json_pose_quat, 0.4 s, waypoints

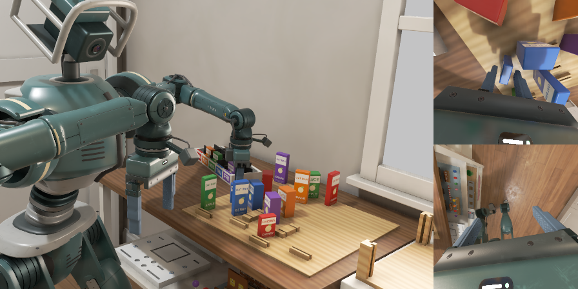R 364 -202 243, 0 0 -100, 0 -100 0, 110. L 300 445 71, 0 0 -100, 45 -89 0, 35. Base. Camera 798 -959 647, -36 88 -29, 92 39 4
{"right": {"position": [0.364, -0.202, 0.243], "rotation": [0.000, -1.000, 0.000, 0.000], "gripper": 0.110}, "left": {"position": [0.300, 0.445, 0.071], "rotation": [0.001, -0.973, -0.229, 0.000], "gripper": 0.035}, "base": [0.000, 0.000, 0.000]}

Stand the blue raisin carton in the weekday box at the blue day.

{"left": {"gripper": 0.017}}
